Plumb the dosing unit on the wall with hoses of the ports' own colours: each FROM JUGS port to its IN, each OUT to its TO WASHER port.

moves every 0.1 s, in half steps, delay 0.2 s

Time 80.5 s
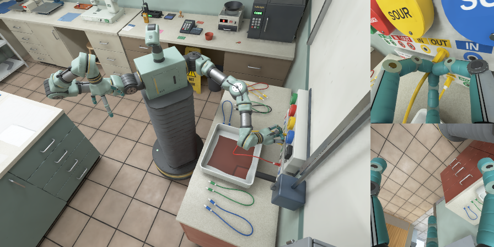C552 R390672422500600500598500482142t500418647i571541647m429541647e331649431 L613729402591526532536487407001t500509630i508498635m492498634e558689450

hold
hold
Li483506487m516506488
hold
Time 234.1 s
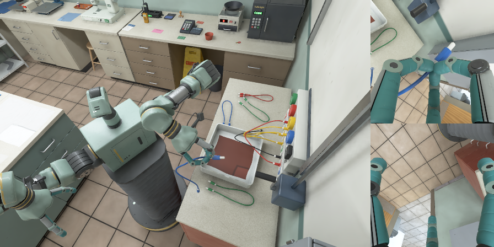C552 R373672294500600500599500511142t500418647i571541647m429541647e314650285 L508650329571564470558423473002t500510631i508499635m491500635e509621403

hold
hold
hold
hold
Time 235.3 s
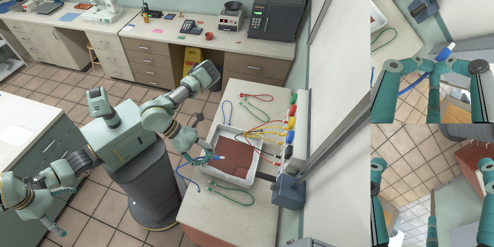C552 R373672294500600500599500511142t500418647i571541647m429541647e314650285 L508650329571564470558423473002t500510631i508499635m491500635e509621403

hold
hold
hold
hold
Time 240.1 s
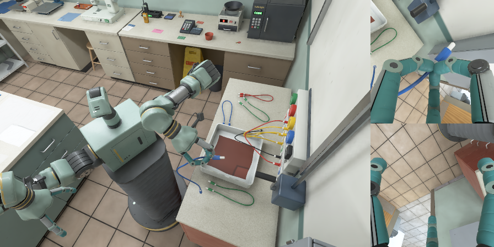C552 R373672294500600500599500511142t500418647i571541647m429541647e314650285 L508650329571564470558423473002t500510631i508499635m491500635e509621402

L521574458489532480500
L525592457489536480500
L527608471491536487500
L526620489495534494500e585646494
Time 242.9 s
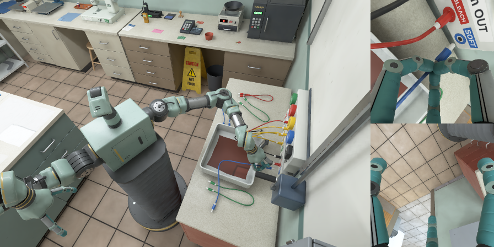C552 R374672294500600500599500511142t500418647i571541647m429541647e314650285 L588755365551582476575443466001t500510631i508500635m491500634e536701447

L501500498
hold
hold
hold
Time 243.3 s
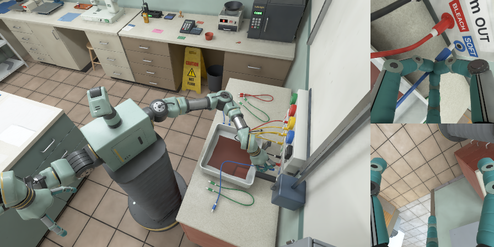C552 R373672294500600500599500511142t500418647i571541647m429541647e314650285 L591756364552582477575443467002t500510631i508499635m491500635e536702445

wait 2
L498494499
hold
L497494497
L498496499
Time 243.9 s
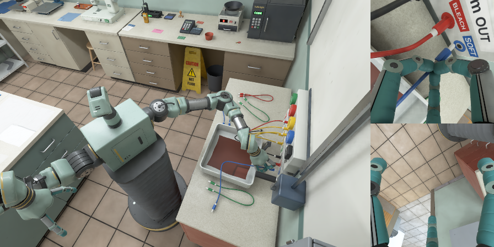C552 R373672294500600500599500511142t500418647i571541647m429541647e314650285 L591756364552582477575443467002t500510631i508500635m491500635e536702445

hold
hold
L498496499500504500500
L496494499501508502500
L497492497503510505500
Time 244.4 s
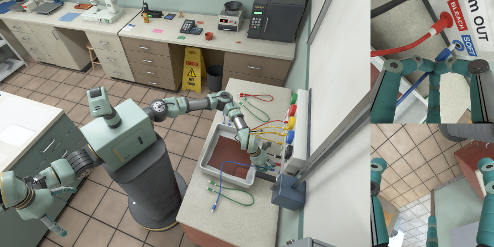C552 R373672294500600500599500511142t500418647i571541647m429541647e314650285 L591756364552582477575443467002t500510631i508500635m491500635e537702444

L497490497503510505500
hold
hold
hold
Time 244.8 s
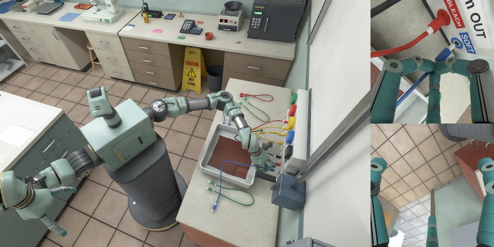C552 R373672294500600500599500511142t500418647i571541647m429541647e314650285 L590756363549584475575445463002t500510631i508500635m491500635e537702444

hold
L502498501
L505498497
L509498496
L512498495
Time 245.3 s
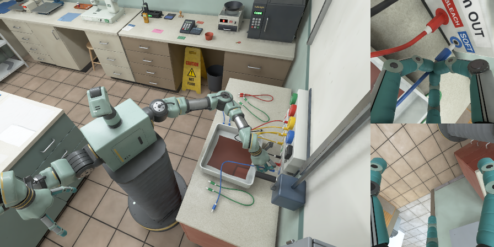C552 R373672294500600500599500511142t500418647i571541647m429541647e314650285 L590755363549584475575445462002t500510631i508500635m491500635e537701444

L514498496
L512498495
L512496495
L509496496i489503493
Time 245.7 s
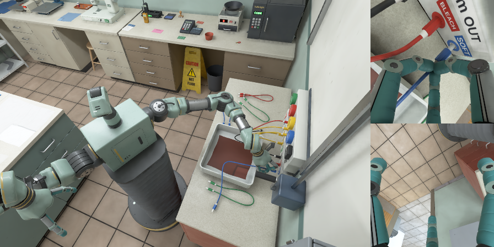C552 R373672294500600500599500511142t500418647i571541647m429541647e314650285 L593756362548584475575445462002t500510631i508499635m491500635e537702442

Lt500497499i488504492m512503493
Li487505491m513504492
Lt500496498i486506490m514504491
Lt500496497i484506488m515505489
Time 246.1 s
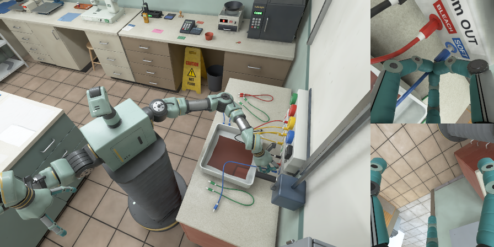C552 R373672294500600500599500511142t500418647i571541647m429541647e314650285 L593755362548584475575445462002t500509631i507498636m491498635e537702441

Lt500495496i483507487m516506488
hold
L506498500497500495500m517506488
L511498499492500483500
L515498498489500472500
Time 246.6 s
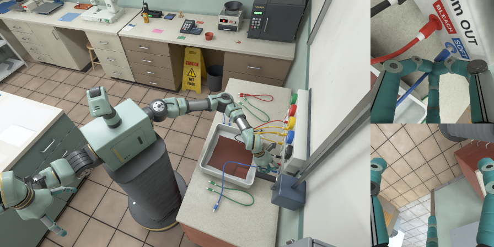C552 R373672294500600500599500511142t500418647i571541647m429541647e314650285 L594756362548584475575446462001t500509631i507498636m491498635e537702441

L518498497487500465500
L516496494487500467500
L521496494489500474500
L526496491492500483500
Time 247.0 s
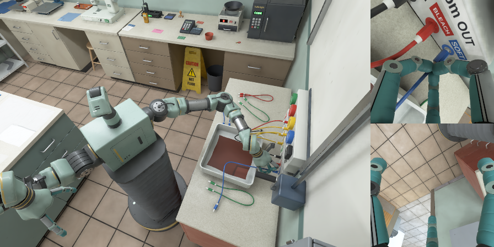C552 R373672294500600500599500511142t500418647i571541647m429541647e314650285 L595756361555579472570438464001t500509631i507498636m491498635e536704444

L530496490t500496497
hold
Li483509487
L502502501500500500500
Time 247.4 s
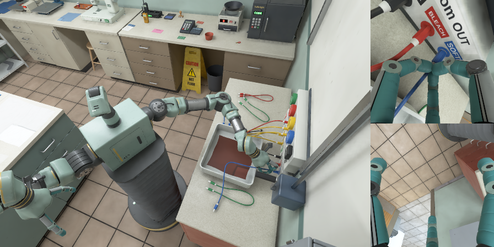C552 R373672294501600500599499511142t500418647i571541647m429541647e315650284 L597755360565569468561428467001t500508630i507496636m491497635e536705445

hold
hold
L504500499
hold
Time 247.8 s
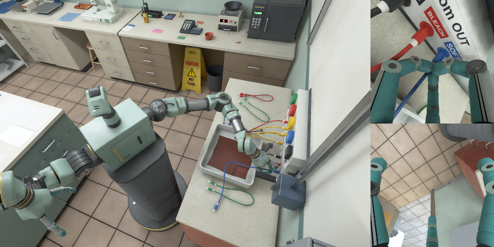C552 R373672294500600500599500511142t500418647i571541647m429541647e315650284 L596756360565569469561428467000t500508630i508497635m492497634e536705445

L504500501
L497500503
L490500505
hold
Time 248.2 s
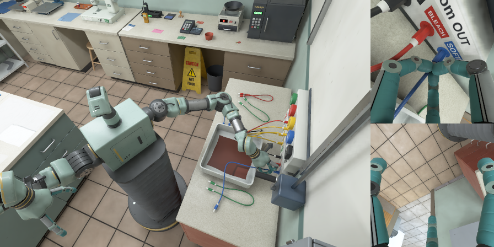C552 R373672294500600500599500511142t500418647i571541647m429541647e315650284 L596756360565569469561428467000t500508630i508498635m492498634e536705445

hold
hold
hold
hold
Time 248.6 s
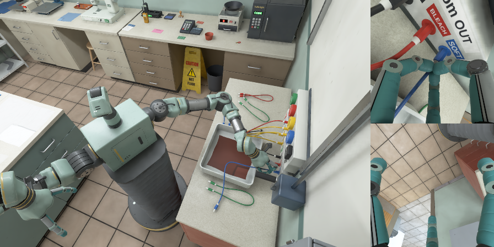C552 R374672294500600500599500511142t500418647i571541647m429541647e314650285 L595756361565569468561428467001t500509631i508499635m492499635e536705446

Lm516506488
Lt500497497i487504489m512504490
Lt500504499i498498494m502498495
Lt500510502i508492497m492492498
Lt500511503i511490498m490491499
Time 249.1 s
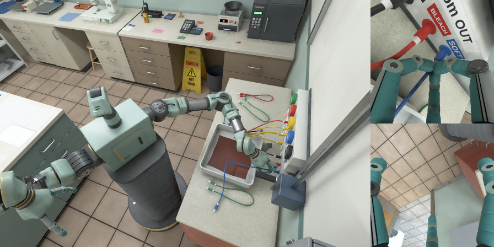C552 R373672294500600500599500511142t500418647i571541647m429541647e314650285 L595756361565569468561428467002t500510631i508500635m492500634e535705446

Lt500507502i511490500m490489500
Lt500503500i508493500m494494500
Li505495500m498498500
L500498500i504497501
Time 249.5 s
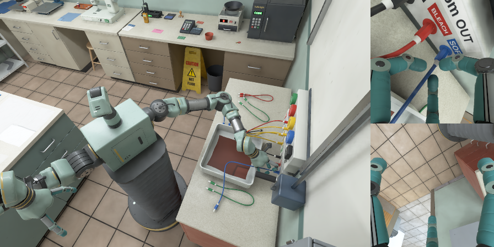C552 R373672294500600500599500511142t500418647i571541647m429541647e314650285 L595756361565569468561428467025t500520633i517490632m482490632e535705446

Lm501500500
L502498501i502499501
L502496501i501500501
Li500501501
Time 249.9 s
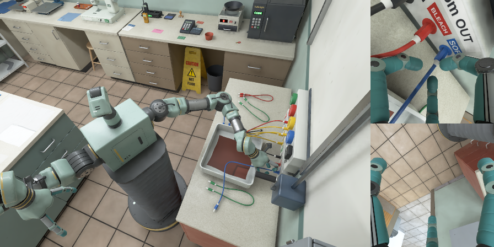C552 R373672294500600500599500511142t500418647i571541647m429541647e314650285 L595756361565569468561428467029t500521633i520487632m481489632e535705446

L499494502i499501501
L499492504i498502501
L494486505
L488476507i498503500
L478464510i498503499
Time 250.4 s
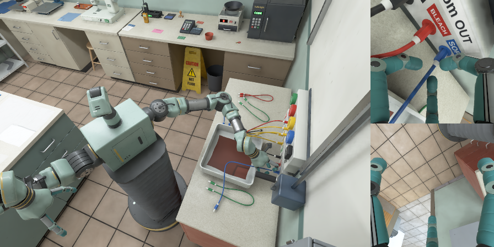C552 R373672294500600500599500511142t500418647i571541647m429541647e314650285 L595756361565569469561428467028t500521633i520487633m482489632e535705446

L469454514
L459442519
L452432521
L452434521i500499500
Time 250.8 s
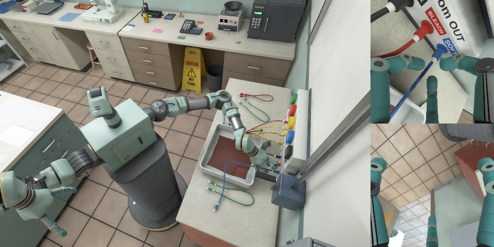C552 R374672294500600500599500511142t500418647i571541647m429541647e314650285 L594753362565569469561428467026t500521633i518490633m482489632e535703448

L459444517
L473464513
L486480506
hold
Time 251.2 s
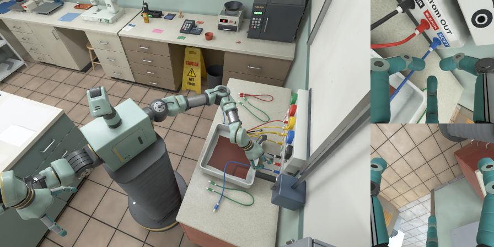C552 R373672294500600500599500511142t500418647i571541647m429541647e314650285 L586742365565569468561428467026t500521633i518490633m482489632e534699453

hold
hold
hold
L492500498494494505500
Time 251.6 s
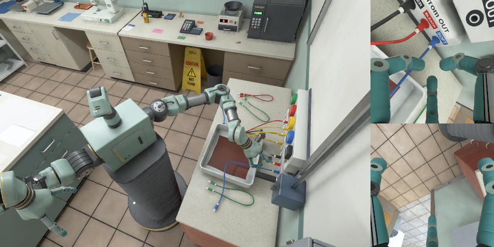C552 R374672294500600500599500511142t500418647i571541647m429541647e314650285 L584740366565569469561428467026t500521633i518489633m482489632e534698454

L487504494488488511500
L477510487475476522500
L468516480464464531500
L457522475453450540500
L452526471446440549500
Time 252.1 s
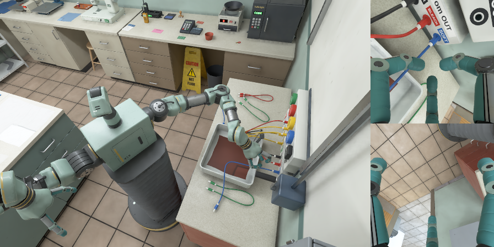C552 R373672294500600500599500511142t500418647i571541647m429541647e314650285 L583740365563571468566429474026t500521633i518489633m482489632e534698453

L450528471444434556500
L450526471443430558500
L450524471445428561500
L450520471447426561500
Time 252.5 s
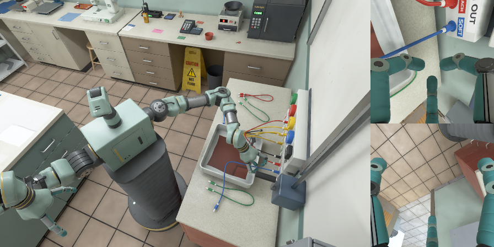C552 R373672294500600500599500511142t500418647i571541647m429541647e314650285 L576745360555576465583446515026t500521633i518489633m482489632e535701451

L449516468450424563500
L449512468454422564500
L449508468458420565500
L447506468462420566500
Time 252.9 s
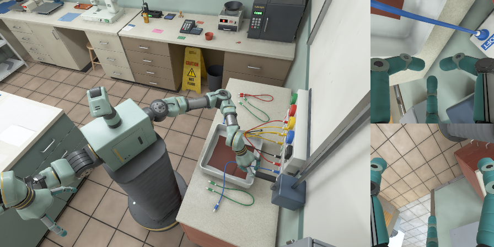C552 R373672294500600500599500511142t500418647i571541647m429541647e314650285 L569749356545581462582481554026t500521633i518489633m482489632e535703448

L447504468466418567500
L447504468468418566500
L447504466472416567500
L447504466474416567500e507502469
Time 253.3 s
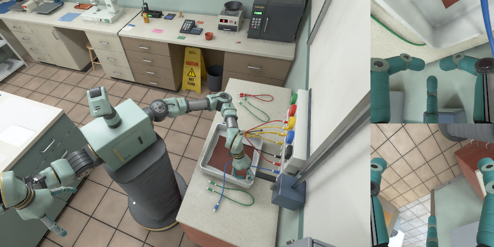C552 R373672294500600500599500511142t500418647i571541647m429541647e314650285 L559751350530586459544526586026t500521633i518489633m482489632e536705444

L447504466478416569500
L445504467482416568500
L447504468486416569500
L447504468490414570500
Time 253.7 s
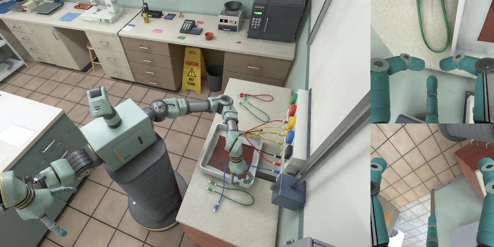C552 R373672294500600500599500511142t500418647i571541647m429541647e314650285 L551752344517588457488545588026t500521633i518489633m482489632e537705440

L447504468494414569500
L447504468496414570500
L446504465501414569500
L447506466503414570500
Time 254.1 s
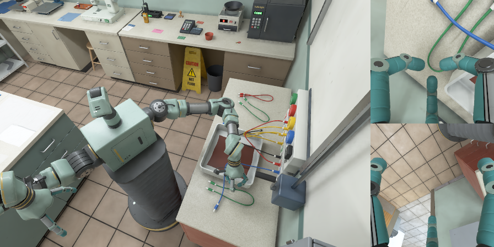C552 R373672294500600500599500511142t500418647i571541647m429541647e314650285 L542753338504590456435536567026t500521633i518489633m482489632e538706435

L449510468507416569500
L452516471511416570500
L454524472515416571500
L458532473519416570500
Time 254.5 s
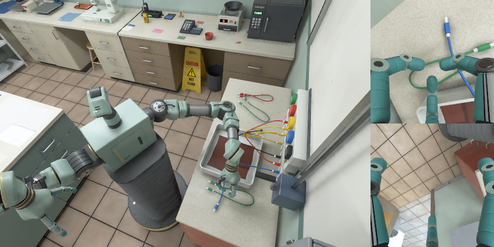C552 R373672294500600500599500511142t500418647i571541647m429541647e314650285 L533754333490589455404504527026t500521633i518489633m482489632e539707430

L459536476522418569500
L463542477524420567500
L468544480526428562500
L472548483524436555500
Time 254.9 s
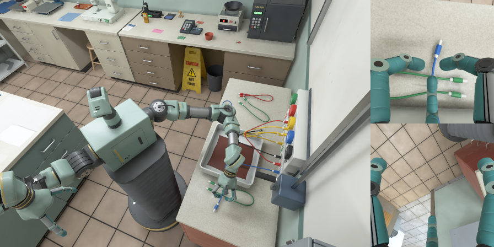C552 R373672294500600500599500511142t500418647i571541647m429541647e314650285 L527758328478587455406470487026t500521633i518489633m482489632e538709425

L480546490519452541500
L485544494514466529500
L492534498509478519500
L496522501
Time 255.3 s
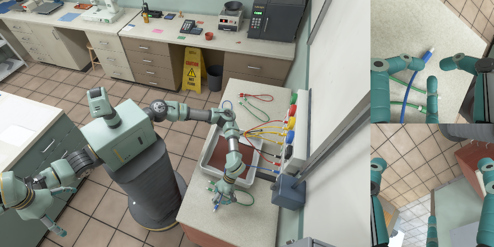C552 R373672294500600500599500511142t500418647i571541647m429541647e314650285 L522766325467583456434446448026t500521633i518489633m482489632e538713421

L499512502
hold
L499500502500500500500
hold
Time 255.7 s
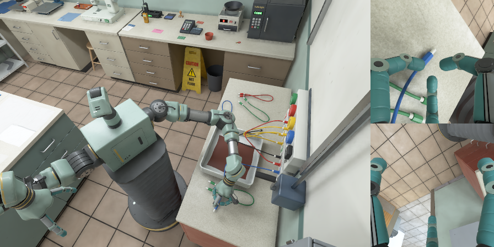C552 R373672294500600500599500511142t500418647i571541647m429541647e314650285 L520772324463582456447443437026t500521633i518489633m482489632e537715420

hold
L499500502500498500500
L501502504500496500500
L503506505500494500500
L502508507500494500500
L504510507500494500500
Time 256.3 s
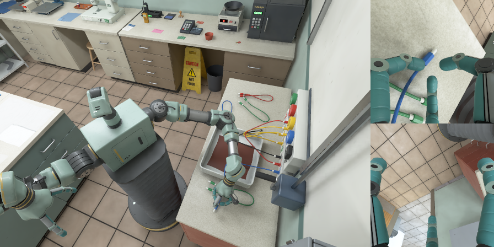C552 R373672294500600500599500511142t500418647i571541647m429541647e314650285 L520772324463582456448443437026t500521633i518489633m482489632e537715420

L504512507500494500500
L504512507500494500500
L502512507500494500500
L501512504
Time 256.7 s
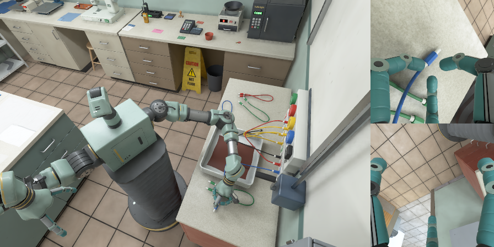C552 R373672294500600500599500511142t500418647i571541647m429541647e314650285 L521774325465582455450443435026t500521633i518489633m482489632e537716421

L501514504
L501514502
L499514502
L499512502
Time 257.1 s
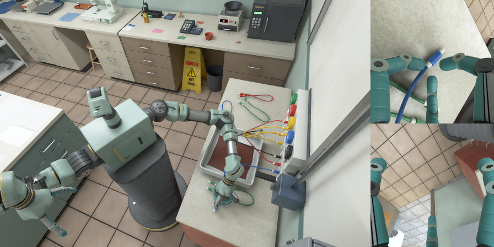C552 R373672294500600500599500511142t500418647i571541647m429541647e314650285 L522776325466582454452443434026t500521633i518489633m482489632e536717422

L498512501
L499512502
L499512502
L499510502
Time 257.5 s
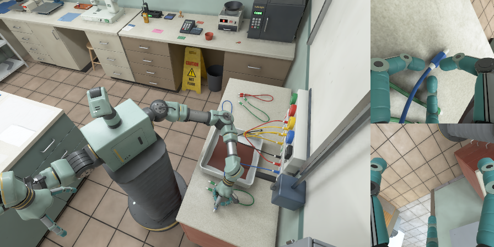C552 R373672294500600500599500511142t500418647i571541647m429541647e314650285 L522779325466582454452443434026t500521633i518489633m482489632e536718422

L498496501i501500500
L498496501m500500501
hold
Li501499500m500500501
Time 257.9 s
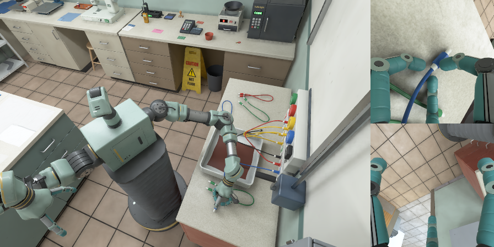C552 R373672294500600500599500511142t500418647i571541647m429541647e314650285 L522780326466582454452443434025t500521633i518491632m482490632e536719422

hold
hold
L499500504t500495500i496502500m505502500
L499502504498498499500
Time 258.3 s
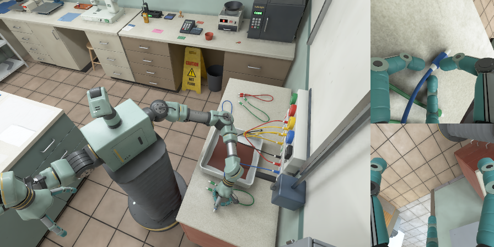C552 R373672294500600500599500511142t500418647i571541647m429541647e314650285 L522780325466582454452443434026t500521633i518490632m482490633e536719422

L499504504t500495500i496502500m505503499
Lt500499500i496502500m505503499
L499504502t500502500i496502500m505502500
L499506502i496502500m504502500
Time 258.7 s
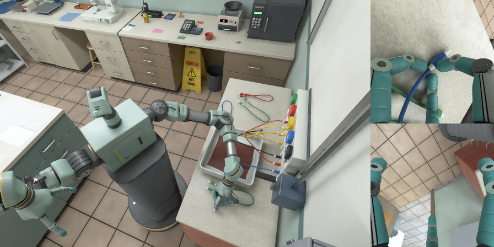C552 R373672294500600500599500511142t500418647i571541647m429541647e314650285 L521780326466582453452442434017t500516633i515492632m486492633e536719422

L499506502i496502500m504502500
Li496502500m504502500
Li496502500m504502500
Li495502500m505502500
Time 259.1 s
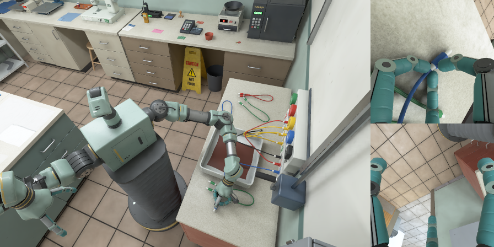C552 R373672294500600500599500511142t500418647i571541647m429541647e314650285 L522780326467582453452442434011t500518632i511495633m491495633e535719423

L498502501i494502499m505502499
L498496501i494502499m502500499
L498486501498502501500t500497499i495501497m505501497
L499474502493502504500t500495498i493502495m508502495
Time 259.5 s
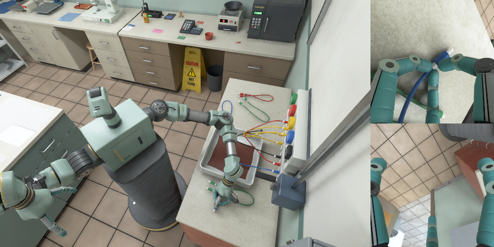C552 R373672294500600500599500511142t500418647i571541647m429541647e314650285 L522780326467582453452442434009t500519632i510497634m492497634e535719423

L499458502482500511500
L499448504471500521500t500497499i492502495m508502495
L498442506460500530500t500498499i491502494m509502494
L499446504460500530500t500498500m510503494
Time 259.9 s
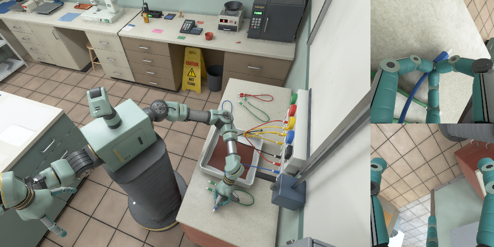C552 R373672294500600500599500511142t500418647i571541647m429541647e314650285 L522777325464578449454437437005t500514631i509498634m492498634e536719424

Lt500497499i490503493m511503493
Li489503493m511503493
L500492500495500503500t500497499i487503492m512504492
Li488503493m511503493
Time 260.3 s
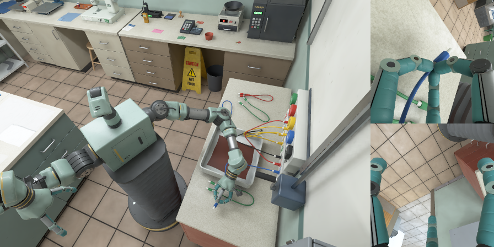C552 R373672294500600500599500511142t500418647i571541647m429541647e314650285 L521769325454561436464421450003t500512630i509499633m493499633e534721431

Lm512503493
hold
L499496504499500498500i488503492
L500492506498504493500
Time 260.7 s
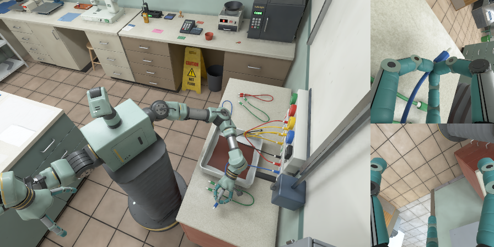C552 R373672294500600500599500511142t500418647i571541647m429541647e314650285 L521768325453560435464420451003t500511630i509499634m492499634e534722432

L501484511496508484500
L504474516494516471500
L506464523490524455500
L507454531486534440500
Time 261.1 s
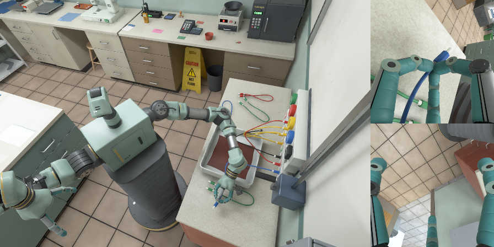C552 R373672294500600500599500511142t500418647i571541647m429541647e314650285 L522767326455562436459421453003t500511630i509499634m493499634e534721432

L510446536486542427500
L512442539486550419500
L512440539489554416500
L512442539494558415500
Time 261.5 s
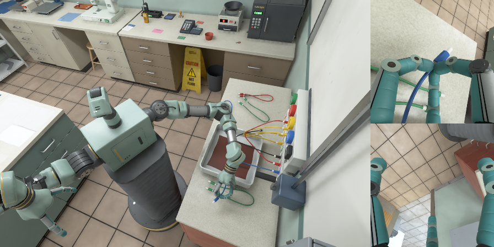C552 R373672294500600500599500511142t500418647i571541647m429541647e314650285 L523761331465571439428438469003t500511630i509499634m493499634e535716436

L510444538498560414500
L512448537502562415500
L516452538505564418500
L520454537511566420500
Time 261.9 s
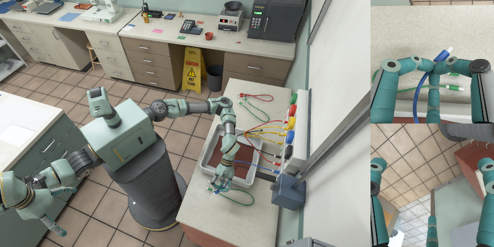C552 R373672294500600500599500511142t500418647i571541647m429541647e314650285 L526752337483581444402478498003t500511630i509499634m493499634e536709440

L524458538514568423500
L528460539520570425500
L532464541526570426500
L532466541529572429500
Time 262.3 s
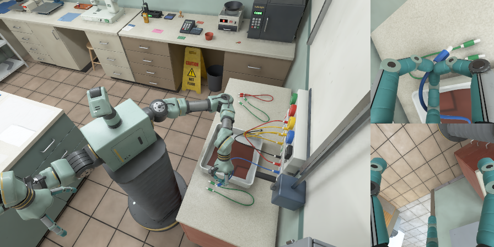C552 R373672294500600500599500511142t500418647i571541647m429541647e314650285 L530746343502588452408521534003t500511630i509499634m493499634e537703441

L534466541535572431500
L534468541538572434500
L534466539544572436500
L534466539547570439500
